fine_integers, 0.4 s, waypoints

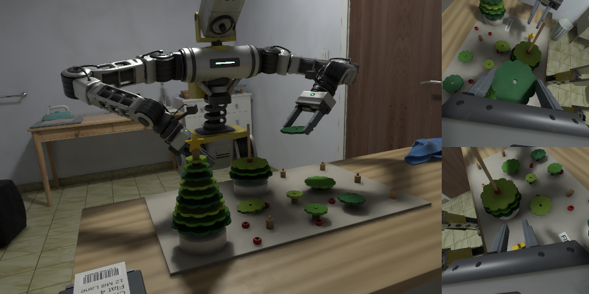R 404 -186 126, 18 68 -71, 97 -26 0, 29. L 433 86 191, 4 -70 -71, -100 -5 0, 84. Base. Camera 1219 -460 377, -91 35 -24, 37 93 -6
40364,-18645,12610,-20081,-15503,-8392,2863,43330,8643,19078,18169,-17263,7474,8405,0,0,0

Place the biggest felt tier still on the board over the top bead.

40371,-18594,12577,-20082,-15512,-8357,2863,40513,2429,23518,17520,-17688,7199,8214,3,0,0
